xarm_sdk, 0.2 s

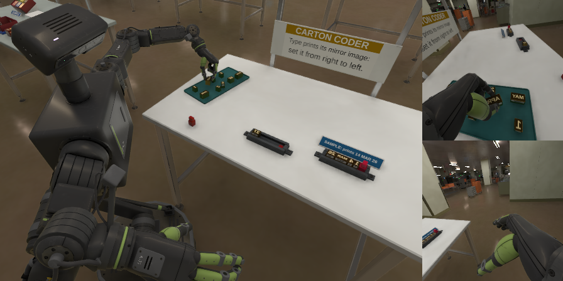R 318 -424 265, 63 37 -68, 65 -73 20, 96, tips 15 -12 123, 21 106 124, 4 106 125, -13 107 122, -28 104 102. L 419 461 63, -19 -42 -89, -92 40 0, 6, tips 15 -34 124, 15 -65 125, 7 -45 63, -10 -41 57, -22 -41 52. Base. Camera 309 -611 705, 7 71 -70, 99 -13 -3
right.set_servo_cartesian([318.4, -423.8, 265.2, 163.4, -44.9, 53.3])
right.set_gripper_position(850)
right.move_thumb(14.9, -12.0, 123.1)
right.move_index(21.1, 105.6, 124.2)
right.move_middle(3.9, 106.3, 125.3)
right.move_ring(-12.5, 106.7, 121.6)
right.move_little(-28.2, 104.3, 102.2)
left.set_servo_cartesian([418.8, 461.0, 62.7, 179.8, -27.4, -113.7])
left.set_gripper_position(55)
left.move_thumb(15.0, -33.8, 123.8)
left.move_index(14.9, -65.5, 125.1)
left.move_middle(6.7, -44.5, 63.3)
left.move_ring(-9.5, -41.2, 57.1)
left.move_little(-21.6, -40.8, 51.5)
base.move(0.0, 0.0, 0.0)

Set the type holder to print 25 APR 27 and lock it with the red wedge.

right.set_servo_cartesian([318.6, -424.0, 265.1, 163.5, -44.9, 53.3])
left.set_servo_cartesian([438.5, 412.9, 73.0, 179.8, -27.4, -106.2])
left.set_gripper_position(0)
left.move_thumb(20.3, -72.1, 103.2)
left.move_index(23.3, -25.4, 104.1)
left.move_middle(6.7, -45.5, 62.3)
left.move_ring(-10.5, -42.2, 56.1)
left.move_little(-21.6, -41.8, 50.5)
base.move(-0.1, 0.1, 0.0)
